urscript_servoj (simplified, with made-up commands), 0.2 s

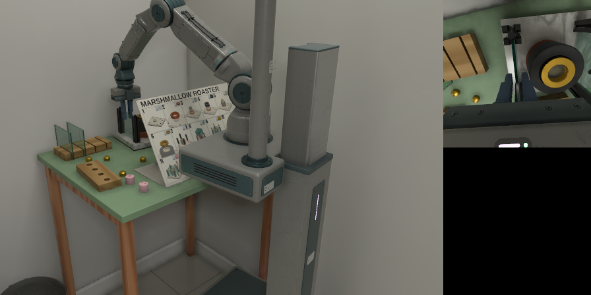R joints -11 48 -14 85 13 48 7, 649 26 120, 0 0 -100, -24 -97 0, 15. Torso joints 593. Base. Camera -640 1029 617, 57 -73 -37, -78 -62 2
servoj([-0.1967, 0.8438, -0.2357, 1.4813, 0.2331, 0.8449, 0.1223])
rq_move(219)
set_torso([0.593])
set_base([0.000, 0.000, 0.0000])

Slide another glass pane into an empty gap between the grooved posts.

servoj([-0.2018, 0.8173, -0.2409, 1.4771, 0.2261, 0.8753, 0.1291])
set_base([0.000, 0.000, 0.0003])
